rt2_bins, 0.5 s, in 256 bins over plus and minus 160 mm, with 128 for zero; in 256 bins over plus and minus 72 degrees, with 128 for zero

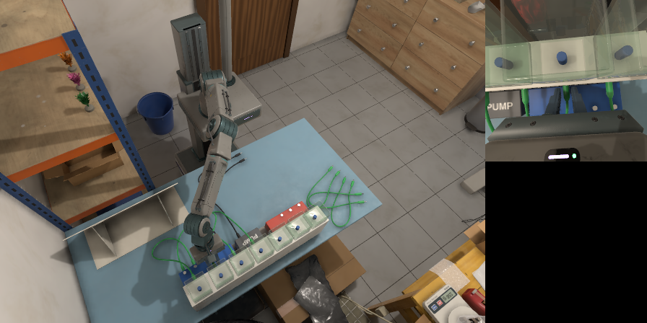R 741 -373 117, 40 1 -92, 0 -100 0, 20. Base. Camera 1020 -444 1266, -45 29 -84, 52 85 2

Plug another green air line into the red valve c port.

0 126 127 133 128 128 128 208 128 128 128
